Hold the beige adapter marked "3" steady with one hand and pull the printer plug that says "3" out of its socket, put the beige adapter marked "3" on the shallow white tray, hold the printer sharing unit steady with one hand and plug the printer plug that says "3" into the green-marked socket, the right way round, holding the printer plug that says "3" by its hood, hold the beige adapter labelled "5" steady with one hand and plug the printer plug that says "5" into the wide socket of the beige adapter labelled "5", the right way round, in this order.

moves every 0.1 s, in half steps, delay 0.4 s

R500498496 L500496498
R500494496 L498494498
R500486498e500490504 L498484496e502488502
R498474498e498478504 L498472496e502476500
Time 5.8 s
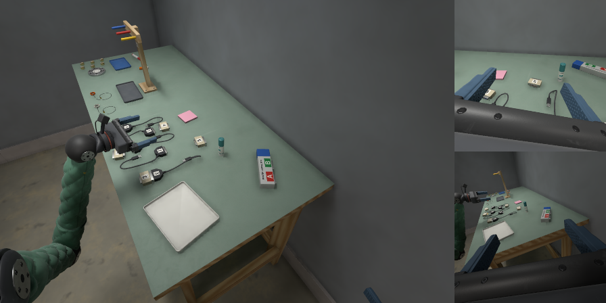C544 R550622278475514596596495526110e544707144 L425636417570518569564526428110e338735340

R498462496e498466502 L498460498e502464500
R498454496e500460502 L498454498e502458504
R500444496e506452506 L500442498e503450514
R500446498e504452506 L500444496e503450512
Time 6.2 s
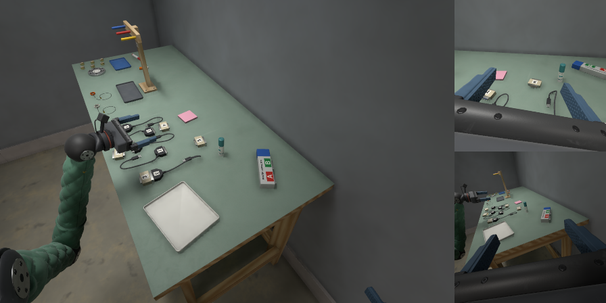C544 R550619279475514596596495526110e544705144 L425633417570518569564526428110e338732341

R500448498e502454506 L500448496e502452508
R498450498e500456504 L498450496e502454504
R498454496e500458502 L498454498e502456502
R498458496e498460502 L498456498e502458500
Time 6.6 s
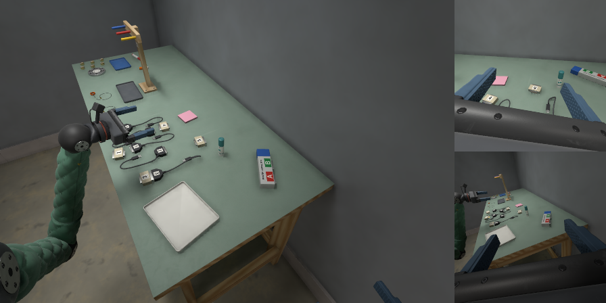C544 R550610278475514596596495526110e544697145 L425624417570518569564526428110e338725342

R500454496e498458502 L500454498e502456500
R500450496e500456504 L500450496e502454504
R500452496e500458504 L500452496e502456502
R498456498e498460502 L498456496e502458500
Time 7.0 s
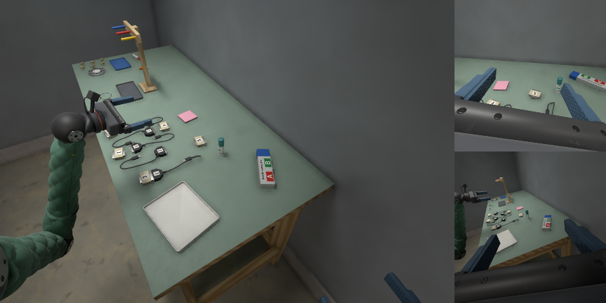C544 R550601278475514596596495526110e545688145 L425615417570518569564526428110e338716342

R498456498e500458502 L498454498e502456502
R500452496e500456504 L498450498e502454506
R500454496e500460504 L500452496e502456504
R498456496e500460504 L500454496e502458502
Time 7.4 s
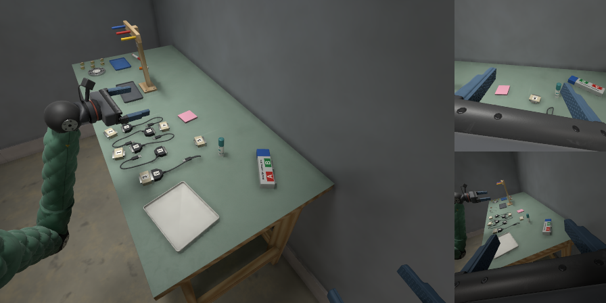C544 R550591278475514596596495526110e545678145 L425606417570518569564526428110e338706342

R498454496e498458502 L498454496e502456502
R498460496e496462502 L498460496e502460496
R500466496e492466500 L498466496e502464490
R500476498e494476500 L500476498e502474492
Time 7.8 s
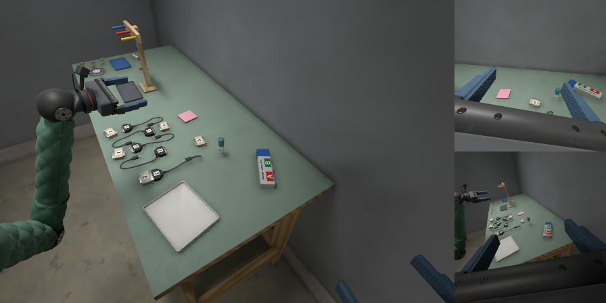C544 R550582278475514596596495526110e545669145 L425596417570518569564526428110e338697342

hold
hold
hold
L498494496
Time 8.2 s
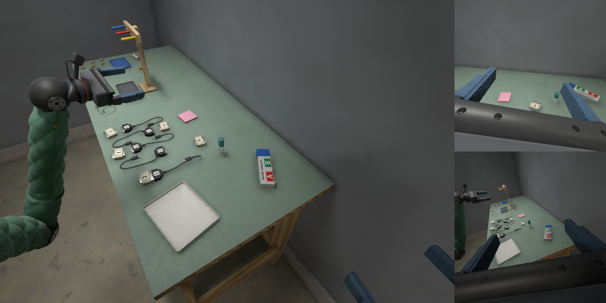C544 R550574278475514596596495526110e544660144 L425589417570518569564526428110e338688340

hold
R496498496500500500468 L498496494500500500464
R492504502500498498500 L496506494
R489510512500496496500 L492518494496502502500
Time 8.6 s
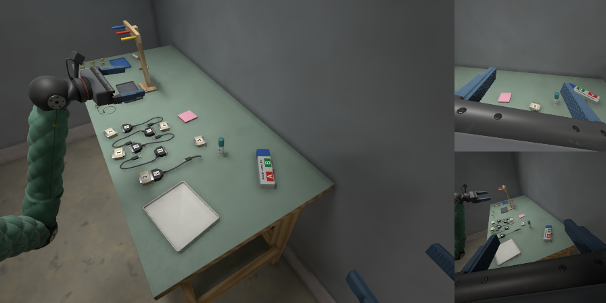C544 R550575279475514596596495526110e544660144 L425589417570518569564526428110e338688340

R481520525498492492500 L486536491492504504500
R474528537495488488500 L483552487490504506500
R464538550495486486500 L477572483488504507500
R458546558493482484500 L473586481484506509500
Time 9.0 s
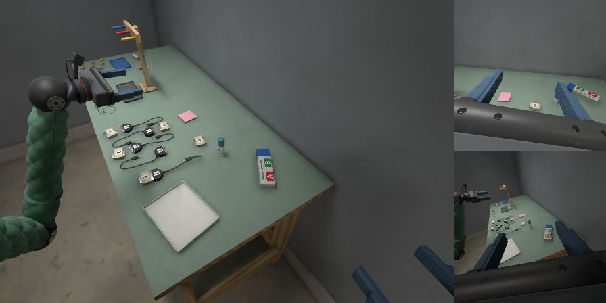C544 R549576280473515595596494528078e544660145 L424591416570519568564525427074e337689338

R455552564493480482500 L469594479482506511500
R453554566493480480500 L471598479482508511500
R453556566493480482500e503508562 L475596475482508509500
R455556566493480482500e503506566 L479598473482506511500
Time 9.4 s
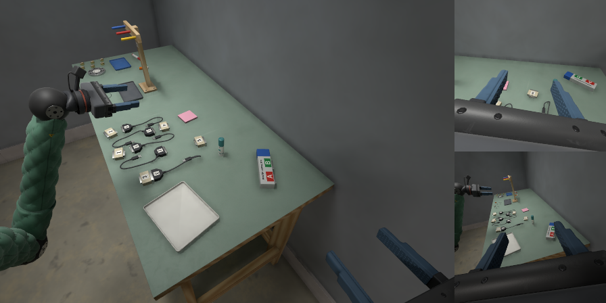C544 R542584290466521592592486538078e544661153 L420606414571529564560522423074e331692325

R455554566493480480500e503502564 L485598471482506511500
R455554566493482480500e505496564 L491598466482508511500
R455556566491480480500e503496566 L496598462480508511500
R455556566491480482500e503494568 L500598460480506511500
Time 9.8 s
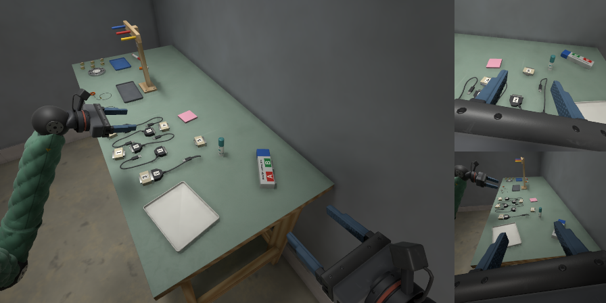C544 R532596305456531584582477552078e545662165 L415627409572542556555515418074e324694308

R457550562493482482500 L502592462482506511500
R458550560493482482500 L500590462484506511500
R466542549495484484500 L501572468486506509500
R472532539495488488500 L501560474488506507500
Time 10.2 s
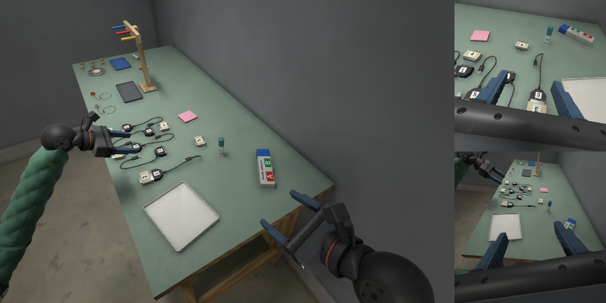C544 R523607318450540577572470563078e545662175 L414645403571552547550509414074e320695297

R481522525498492492500 L499540482492504504500
R487512517498494494500 L499524486494502502500
R494506506 L500510490
hold
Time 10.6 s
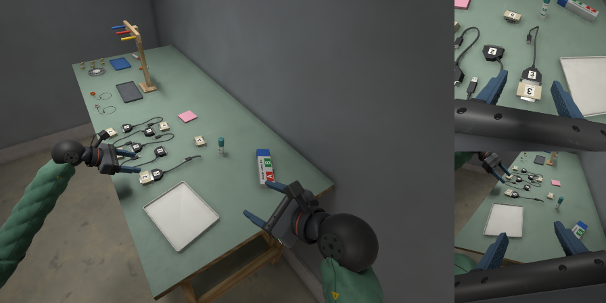C544 R515618331446550568559465573078e546660189 L414665396569562537546502411074e316694285

hold
hold
hold
hold
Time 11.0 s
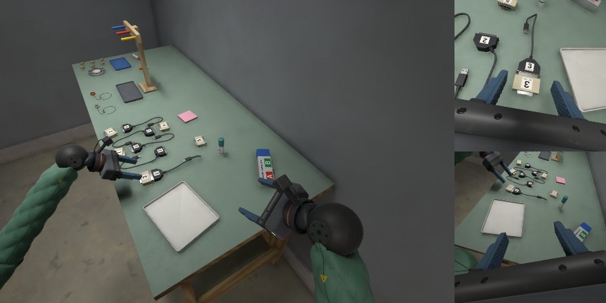C544 R513621334445552565556464575078e546659192 L414669395569564535545500411074e315693283

R498494496 L500494498
R498492494 L500492496
hold
L498496496
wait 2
L502508500
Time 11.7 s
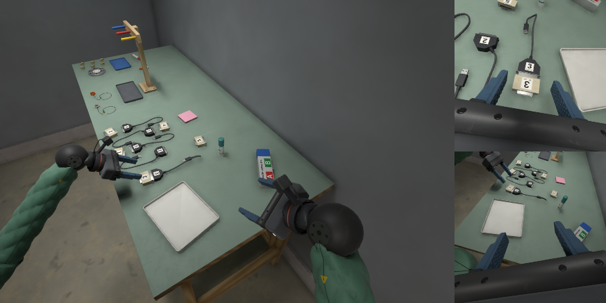C544 R513620334445552566556464575078e546659192 L414668395569564535545500411074e315693283

L506520502
R500498496 L512536505e520512495
L516548507e524514493
L518548507e524512493
L514538505e518508495
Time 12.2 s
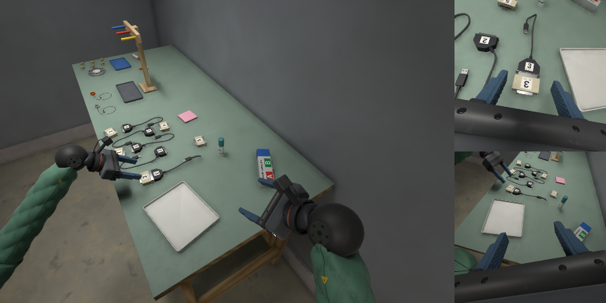C544 R513620333445552566556464575078e546659192 L415670395569564535545500411074e316694282

L508528502e514506497
L504520500e510506500
L502510498e508504502
L502506498
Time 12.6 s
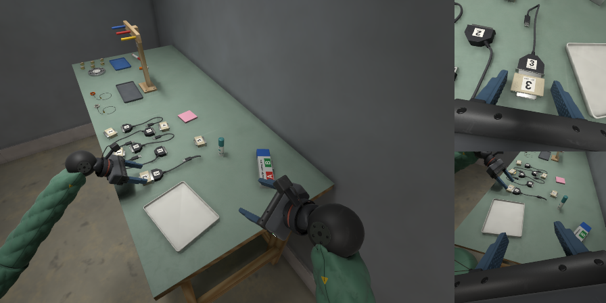C544 R513620333445552566556464575078e546659191 L418678396569564535545500411074e319695280

L500500498
hold
hold
L500496498500500500460
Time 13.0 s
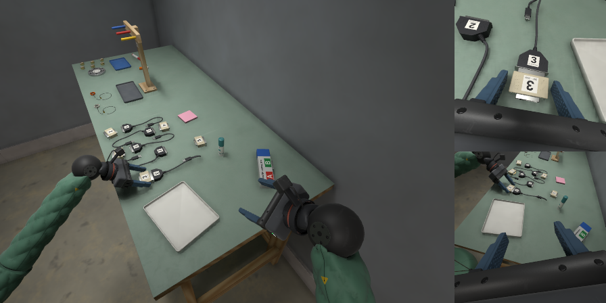C544 R513620333445552566556464575078e546659191 L419684397569564535545500411074e320696279

L500496498500500500460
L498496498500500500460
L498498498
hold
L500496498500500500460
L500496498500500500490
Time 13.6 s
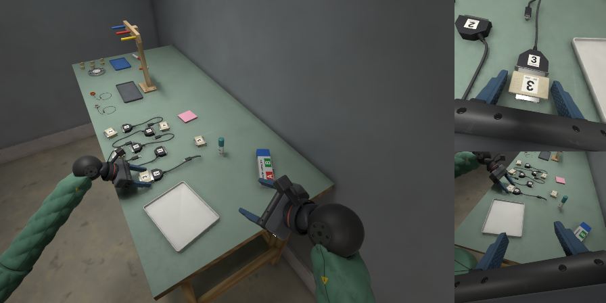C544 R513620333445552566556464575078e546659191 L419684397569564535545500411074e321696279

L500496498502500500490
R498498498 L500492496502500500490
R498500500 L498484496
R496502502500498498500 L498470498
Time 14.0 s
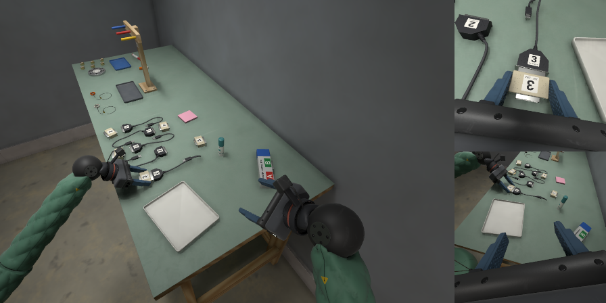C544 R513620333445552566556464575078e546659191 L419684397569564534545500411060e320696279

R494506506500496496500 L500456498
R494510510498496496500 L502442496
R493516514498494494500 L504432496500502500500
R493518516498494494500 L514430491502506500500e504498554
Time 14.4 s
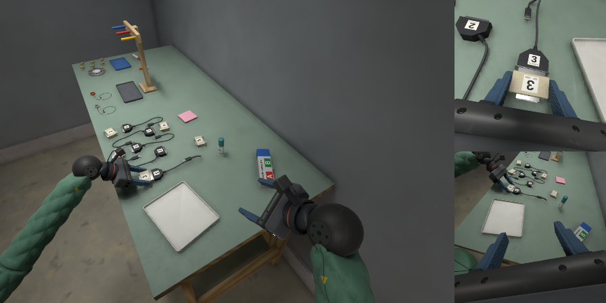C544 R513620334445552566556464575078e546659192 L419682397568564535545500411059e320696280

R491518518498492494500 L529434483506510500500e508500554
R491518516498492492500 L547444474508516500500e512500554
R493520516498494492500 L561456465510522500500e514500551
R493520516498494492500 L572466461514526499500
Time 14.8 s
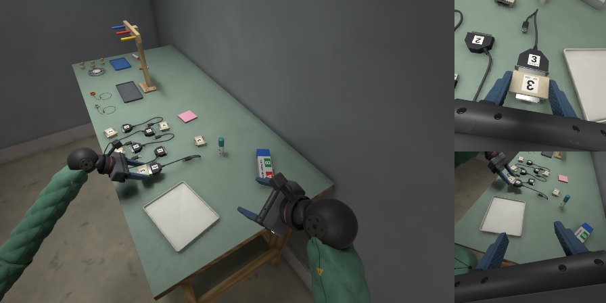C544 R512623336445555563552463577078e546658194 L420673397568564535545500411059e319695286

R491518518498492494500 L586474452516530499500
R491518518498492492500 L592478450516534499500
R493518518498492492500 L592482450514534499500
R493518518498494494500 L592480450516534499500
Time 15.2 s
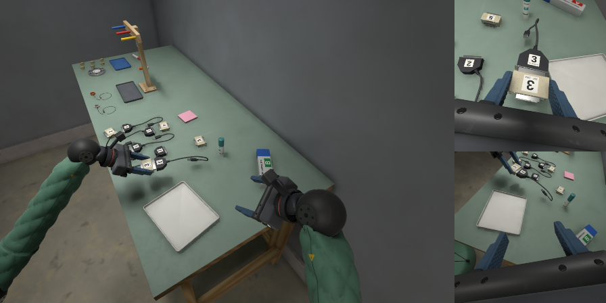C544 R511628341445558559546462580078e546657198 L429662393572563530535505406059e320695296

R489520516498494494500e491502526 L592480448516534499500e543502566
R487518515 L592480448516534499500
R487518515500498496500 L590482450514532499500
R487518515500498498500 L588482450514532499500
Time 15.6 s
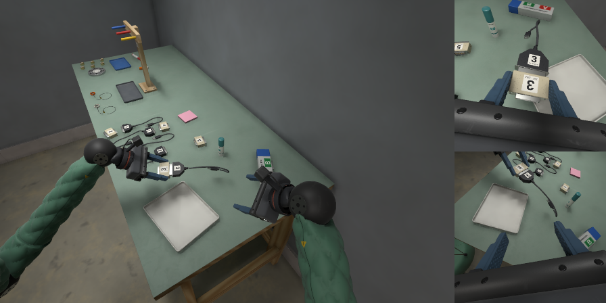C544 R509632345444562555539462583078e546655203 L448658384577561520513516402059e324694307

R485516515 L584482452514532499500
R484514511 L578482455514530499500e561496565
R486510509 L566484461512524499500
R490506504 L549488470508518500500
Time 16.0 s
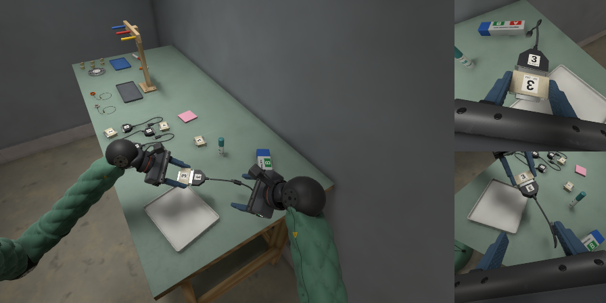C544 R506637350445565552535461585078e544656208 L469654373580559507487528405059e334693325

R492504502 L533490479506512498500
R494502500 L517492487502508498500
hold
hold
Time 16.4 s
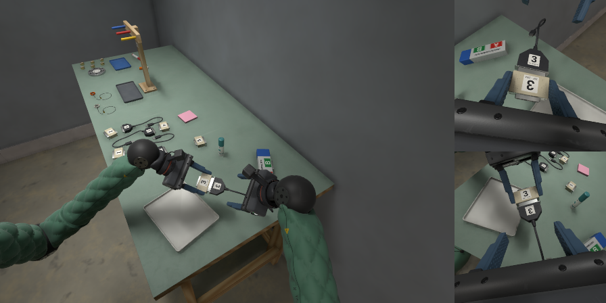C544 R504641353444565552535461585078e543657210 L485652365580560497469537412059e344692336

hold
hold
hold
R494502500
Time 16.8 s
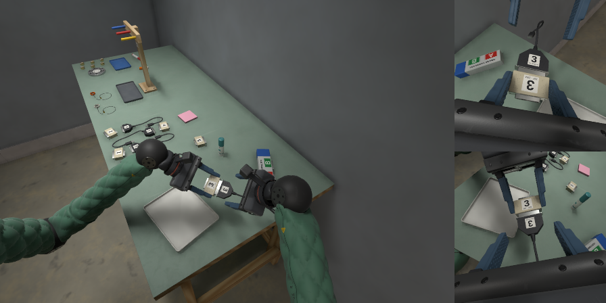C544 R503642353444565552535461585078e542658210 L489651363580559494465538414059e346692338

R488510507500500498500
R481520515
R477526519
R475526519498500500500
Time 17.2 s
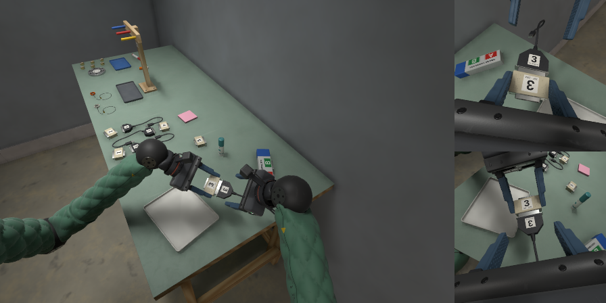C544 R503642353444565552535461585078e542658210 L489651363580559494465538414059e346692338

R479520517
R483516513
R488512507
R492504502 L500496496
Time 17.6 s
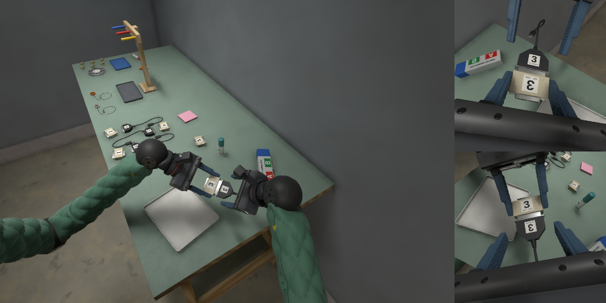C544 R498647357445566551535462586078e540659213 L488651363580559494465538414059e346692338

R496500500
hold
R498498498
hold
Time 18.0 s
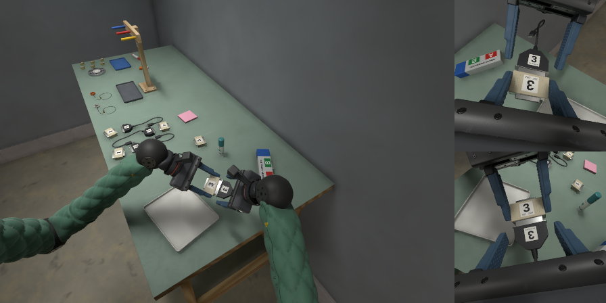C544 R496651360445566551535462586078e538660215 L489651363580559494465538414059e346692338

R498496498
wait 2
R500496498502500500460
R500496498502500500460
R498498496500500500460
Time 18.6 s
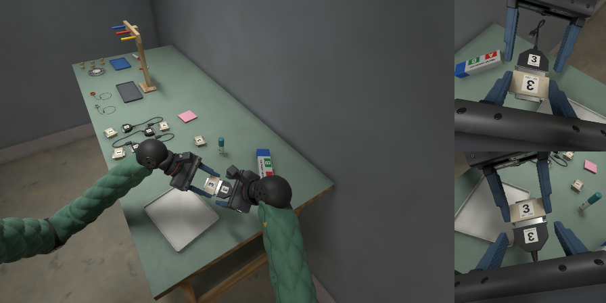C544 R495651360445566551535462586078e538660215 L489651363580559494465538414059e346692338

R498498496500500500460
R498496496500500500460
R500496496500500500490
R500496496500500500490 L498496498
R502496496500500500490 L496496500
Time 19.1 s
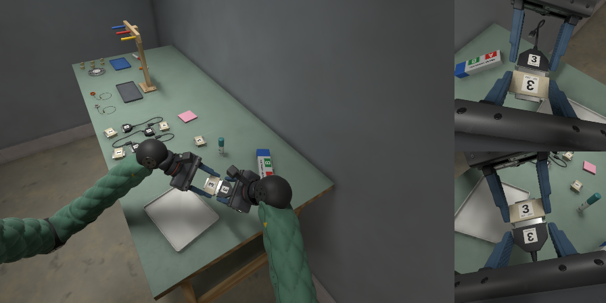C544 R495651360445566552535462586053e538661215 L489651363580559493465538414059e346692338

R504496494 L494496500502498500500
R508496494500500498500 L490494500
R512496492 L488494503502498502500
R518494489498502496500 L486494503
R523496487 L486494503
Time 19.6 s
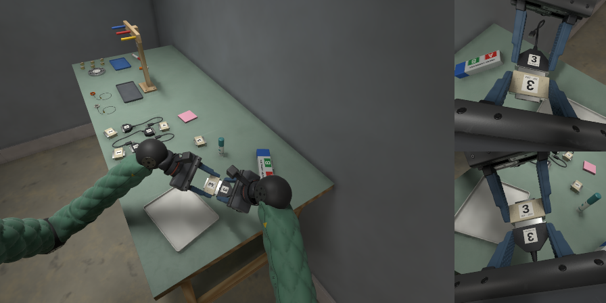C544 R495651360445565552535462586053e538661215 L488651363580559493465538414059e346692338

R529496485 L488494503
R529496485 L494496500
R516496491500500500500 L506498494500500500500
R510500494500500502500e494506502 L508500494
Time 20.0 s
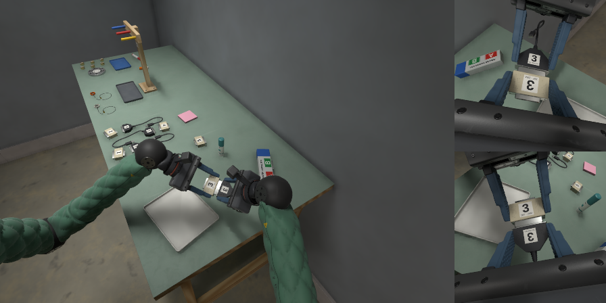C544 R496651360445566552534462586053e538660214 L488651363581559494465538414059e346692338

R506500496 L506498496
R502498496 L504498496
hold
hold
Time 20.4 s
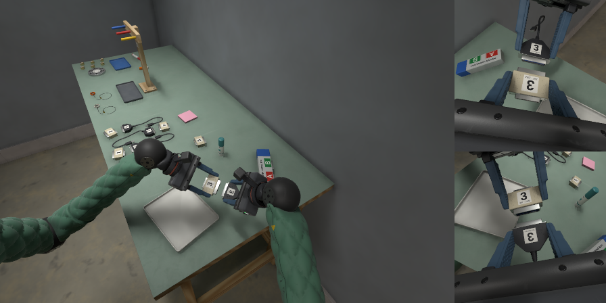C544 R501651358445566551535462586053e539660212 L488651363580560494466538414059e346691338

hold
hold
hold
R502496496 L492496500
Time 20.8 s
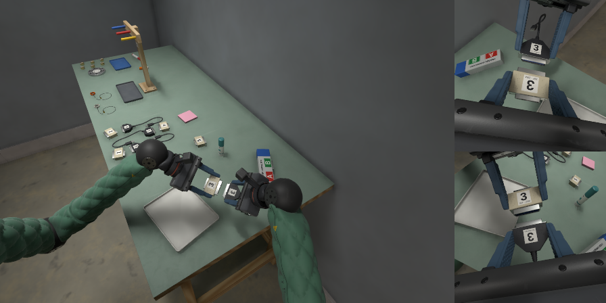C544 R501651358445566551535462586053e539660212 L489651363580560494466538414059e346692338

R504496496 L486498503
R506496496 L474504501496500500500
R506498494 L464514498492500502500
R504496494 L452526496486500505500e461502470
R504496494 L444538492482500507500e454504460
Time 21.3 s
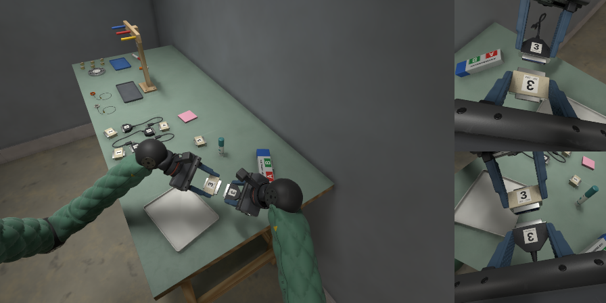C544 R502651357445566551535462586053e539660212 L487651363580560494466538414059e345691338

L437550487476498507500
L435560483472498509500
R500496498 L437564481472498511500
L443564484474500509500
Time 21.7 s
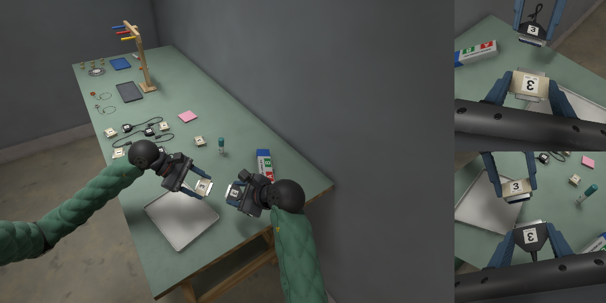C544 R503651357445566552535462586053e540660211 L478657363579561489465529411059e336691331

L455560486478500507500e468500455
L468554489484500507500
L478546493490500504500
L488536495
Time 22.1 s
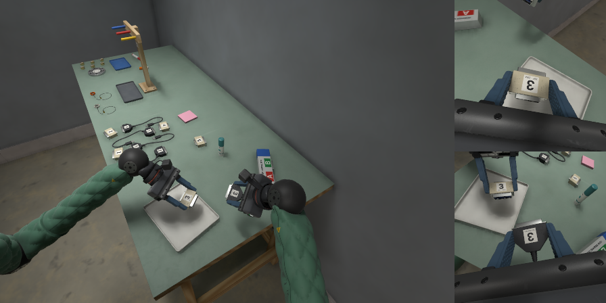C544 R503651357445566552535462586053e540660211 L465670360575562478465509407059e323690320

L494524496
L498514498500498502500
L498506498
L500502498500500500500
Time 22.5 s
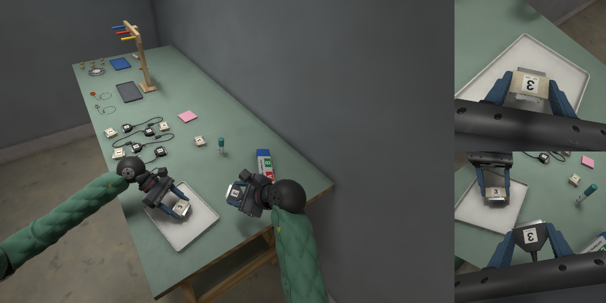C544 R503651357445566551535462586053e540660211 L460680358573562472464500407059e319690314

hold
hold
hold
L500498496500500500521
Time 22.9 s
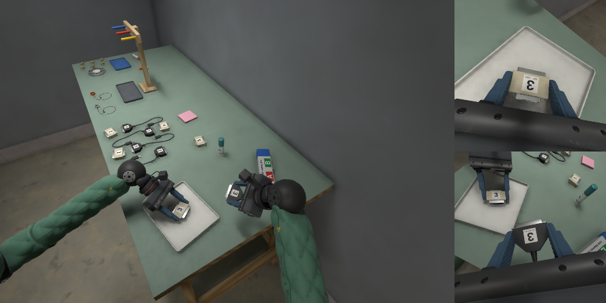C544 R503651357445566551535462586053e540660211 L460683358573563473465500406059e318690311

hold
hold
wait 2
L498496498
R500496498 L498492498
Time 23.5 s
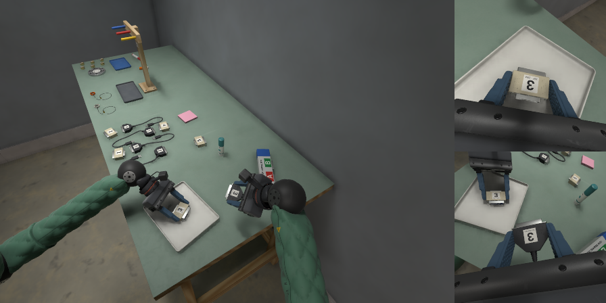C544 R503651357445566551535462586053e540660211 L460683358573563472465500406079e318691311

R502496502 L496484500
R506496506498498502500 L496474502
R510498512496498502500 L496462504502502500500e513498529
R515498515494500502500 L505456512504506502500e522496549
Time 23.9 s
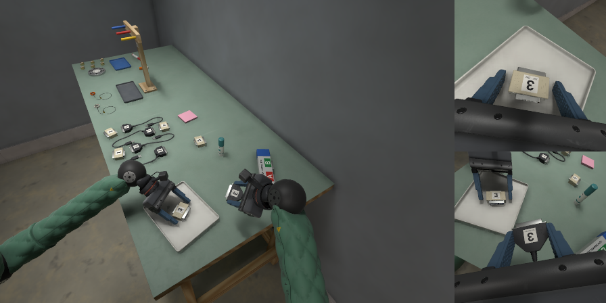C544 R503651357445566551535462586053e540660211 L460683358573562472465500406080e318690311

R521496521494500502500 L517454523504512504500
R523496525494498502500 L533458535506516506500
R523498527492498502500 L548466544510522506500
R523496527492500502500 L560474552514526507500
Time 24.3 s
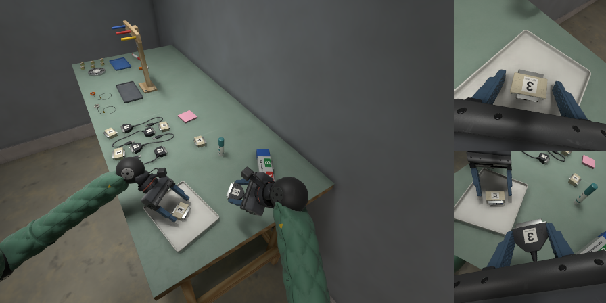C544 R505651359444566550535464587053e540658214 L460678359573563472464500407080e320690316

R525496525492500502500 L568482557514530509500e585464629
R523496525492500502500 L575486559514530509500e597460622
R525494525492498502500 L579486563516532509500e603454618
R523496525492498502500 L575488561516530509500e600452604
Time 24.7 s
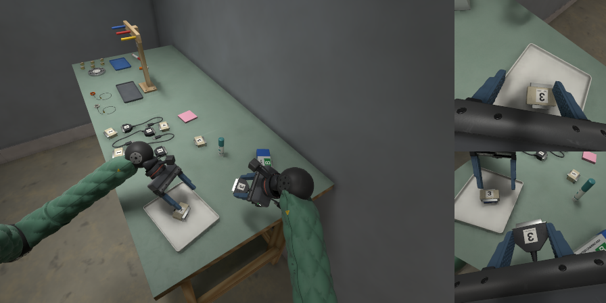C544 R510651365442568545535470589053e541653221 L468671368566568467452504413080e330684340

R523496527492500502500 L575486565516532509500e608450596
R523498527492500502500 L573488563516530509500e612452581
R523500525492500502500 L575488565516530509500e617452573
R523500525492500502500 L575490563516530509500e619454561
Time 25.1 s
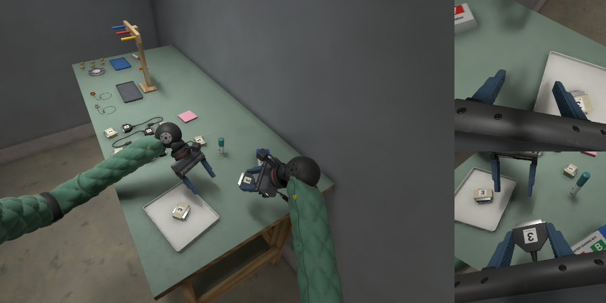C544 R515651371440569540534476591053e541648228 L483669381552576461433508426080e349675364

R525500525490500502500 L577490567516532509500e622452553
R521502525490498502500 L575492565516532509500e622452543
R521502525492498500500 L573494565516530509500e622450535
R521504525492500500500 L573494565516530509500e621448527
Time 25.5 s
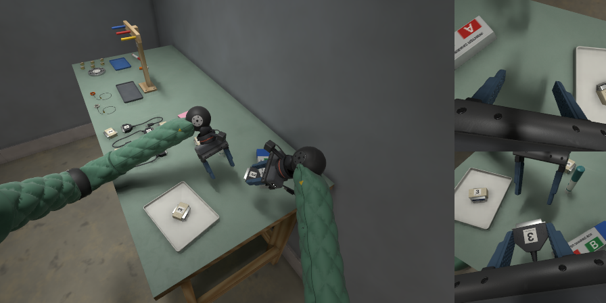C544 R520652378438570536534483592053e540643236 L499667396537584459417509445080e371665380

R523502525492500502500 L577492567516532509500e627442523
R521502525492500502500 L575494563516530509500e625442517
R521502523492500502500 L571494563516528509500e621440511
R519500521494500502500 L564494555514526507500e607432512
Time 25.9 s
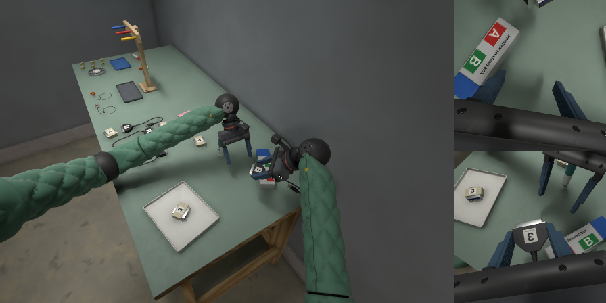C544 R525654384437571530533490594053e538636245 L515667411521590462406508466080e394654388

R517500517494500500500 L556494548512524505500e587422514
R511500514496500500500 L540494536510518504500e565428515
R506498508498500500500 L525494523508510502500e550448508
R502498502 L514496511506506500500e538470500
